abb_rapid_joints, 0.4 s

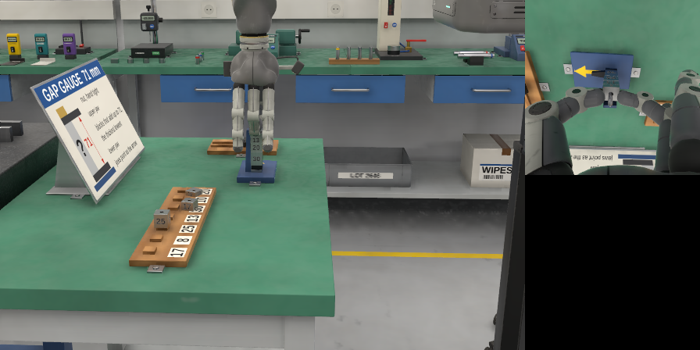R joints 18 49 12 115 -34 23 -78, 522 -59 952, -1 0 -100, 2 100 0, 16, tips 0 -23 159, 30 103 173, 0 17 160, -30 95 176. Torso joints 979. Base. Camera 441 1365 1298, 5 -95 -30, -100 -5 -1
MoveAbsJ [17.8,49.1,12.0,114.7,-33.7,22.6,-78.1], vmax, fine, tool0;
g_MoveTo 16.2;
Set_thumb [0.0,-22.8,158.5];
Set_index [30.3,103.0,173.4];
Set_middle [0.0,16.7,160.3];
Set_ring [-30.3,94.5,175.7];
Set_torso [978.7];
Set_base [0.0,0.0,0.0];

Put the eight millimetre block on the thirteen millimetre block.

g_MoveTo 151.7;
Set_thumb [0.0,-89.2,177.6];
Set_index [30.3,123.9,157.4];
Set_middle [0.0,89.3,178.7];
Set_ring [-30.3,122.6,159.0];
Set_base [0.1,0.0,0.0];
